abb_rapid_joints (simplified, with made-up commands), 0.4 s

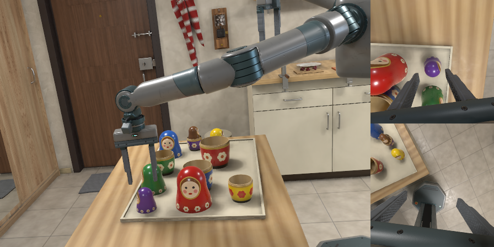R joints 111 16 -79 111 -65 97 -81, 442 12 1311, 0 0 -100, 0 -100 0, 128. L joints 58 77 -67 52 -90 79 -72, 471 826 972, 0 0 -100, 72 69 0, 67. Torso joints 843. Base. Camera -365 1520 1461, 64 -71 -29, -76 -64 -11
T_ROB_R: MoveAbsJ [110.9,15.6,-79.1,111.2,-65.1,97.4,-80.8], v10, fine, tool0;
T_ROB_R: g_MoveTo 128.0;
T_ROB_L: MoveAbsJ [57.8,76.5,-67.4,52.0,-90.3,78.6,-72.4], v10, fine, tool0;
T_ROB_L: g_MoveTo 67.3;
Set_torso [843.1];
Set_base [0.0,0.0,0.0];

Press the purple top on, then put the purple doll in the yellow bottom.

T_ROB_R: MoveAbsJ [110.9,15.6,-79.1,111.2,-65.2,97.4,-80.8], v10, fine, tool0;
T_ROB_L: MoveAbsJ [54.3,73.9,-67.8,47.6,-88.8,74.5,-74.7], v100, fine, tool0;
Set_base [0.1,-0.1,0.0];
